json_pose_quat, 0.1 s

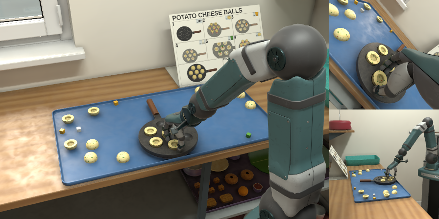R 456 -182 44, 0 0 -100, 89 -45 0, 41, tips 14 19 124, 24 75 125, 7 75 125. Base. Camera -2 562 775, 46 -68 -57, -83 -56 1
{"arm": {"position": [0.456, -0.182, 0.044], "rotation": [0.000, 0.851, 0.525, 0.000], "gripper": 0.041, "thumb": [0.014, 0.019, 0.124], "index": [0.024, 0.075, 0.125], "middle": [0.007, 0.075, 0.125]}, "base": [0.000, 0.000, 0.000]}

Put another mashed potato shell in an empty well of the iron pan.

{"arm": {"position": [0.456, -0.182, 0.052], "rotation": [-0.001, 0.851, 0.526, 0.000], "gripper": 0.047, "thumb": [0.014, 0.016, 0.124], "index": [0.024, 0.077, 0.125], "middle": [0.007, 0.077, 0.125]}}
